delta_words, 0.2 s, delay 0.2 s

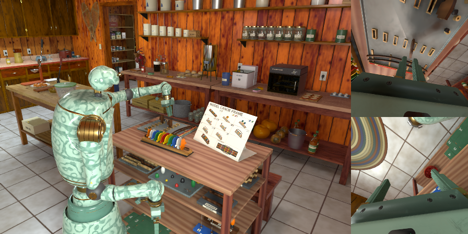R -97 951 1052, 0 100 0, -15 0 99, 110. L -39 645 1859, 17 98 -12, 56 0 83, 16. Base. Camera 1569, 0 34 94, 100 0 0

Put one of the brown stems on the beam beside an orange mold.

R right 0 L right 2 down 8 away 3 tipaway 0
